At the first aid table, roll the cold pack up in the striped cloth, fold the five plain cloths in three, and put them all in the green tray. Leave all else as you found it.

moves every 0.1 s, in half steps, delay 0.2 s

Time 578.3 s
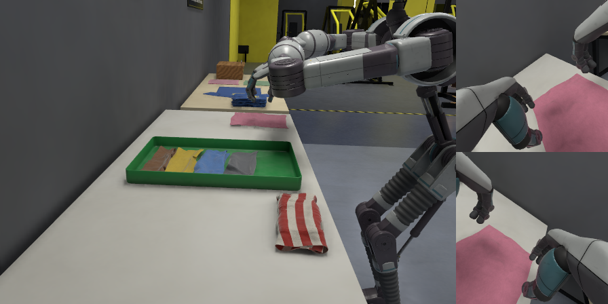C518 R546582751499600500400499506054t521521653i530595655m506595654e672519808 L542583700500600500599500487054t521479653i530405655m506405655e552542582

R463538502 L459540507500500498500
R464544504 L459544509500502498500e504514499
R469548503502502500500 L464546506e504514499
R474548504 L472548506e505516497
R481550502500502500500 L481552504500502500500
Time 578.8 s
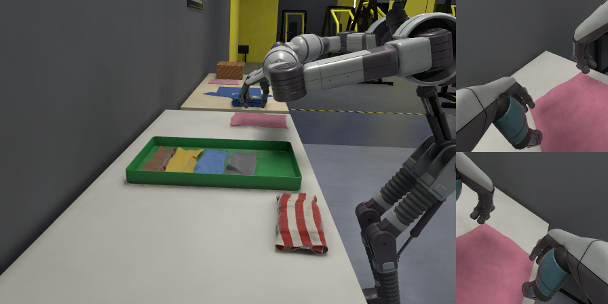C518 R538591753501600500400501507054t521521653i530595655m506595654e663522807 L533592702501600500599499486054t521479653i530405655m506405655e553546582

R487550501500502500500 L485550503
R496550501 L492546500
R498542500 L498544500
R500532500 L500534500
R500522500 L500524500
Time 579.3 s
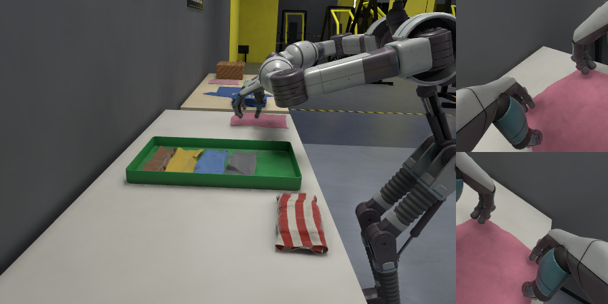C518 R535605753501600500400501508054t521521653i530595655m506595654e659525806 L529606702501600499599499485054t521479653i530405655m506405655e555552582

R502514500 L500512500
Le498496498
hold
hold
hold
